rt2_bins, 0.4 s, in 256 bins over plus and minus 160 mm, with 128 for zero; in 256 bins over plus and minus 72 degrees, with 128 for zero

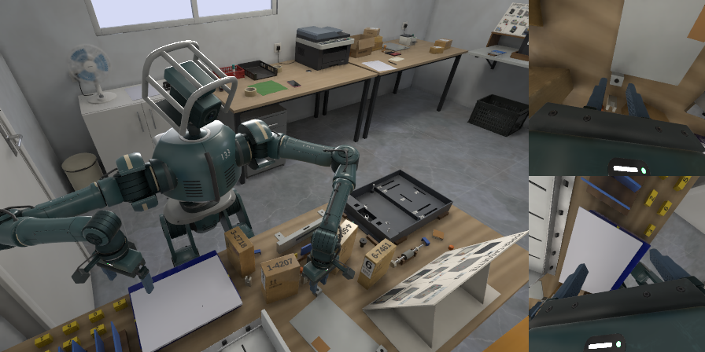R 295 -313 987, 0 0 -100, -76 -65 0, 110. L 489 181 831, 1 1 -100, 15 -99 -1, 35. Base. Camera 865 -221 1673, -69 39 -61, 51 86 -2

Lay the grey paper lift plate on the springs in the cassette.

0 128 128 128 128 128 128 0 128 128 106 127 128 128 174 128 128 128
